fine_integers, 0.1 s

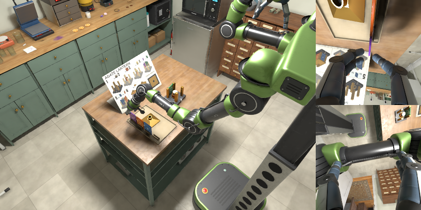R 275 -202 1552, 0 0 -100, 100 0 0, 126, tips 0 -75 146, 12 74 147, -12 74 147. L 701 370 985, 41 -6 -91, -9 99 -10, 19, tips 0 18 146, 12 -18 147, -12 -17 147. Base. Camera -106 806 2025, 52 -42 -74, -66 -75 -3
27462,-20171,155208,-22207,-22209,24,12610,0,-7484,14560,1151,7361,14675,-1151,7361,14675,70130,36953,98467,-1508,27125,-1115,1852,0,1809,14586,1151,-1766,14696,-1152,-1738,14676,0,0,0

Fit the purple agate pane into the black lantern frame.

27490,-20135,155207,-22208,-22213,22,12610,0,-7483,14560,1152,7360,14675,-1152,7360,14675,70065,36850,97563,-1391,27144,-1144,1814,0,1816,14583,1151,-1777,14692,-1151,-1720,14672,9,10,1
